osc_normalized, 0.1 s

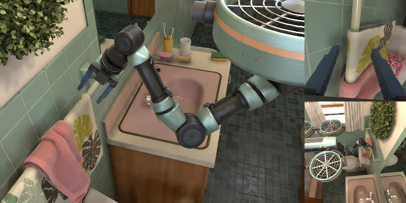R 591 123 1246, 57 0 -82, -82 0 -57, 57. Camera 218 701 1781, 22 -72 -65, -96 -29 -1

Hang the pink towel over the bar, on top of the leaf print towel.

[0.023, -0.004, -0.034, 0.000, 0.000, 0.000, -0.14]
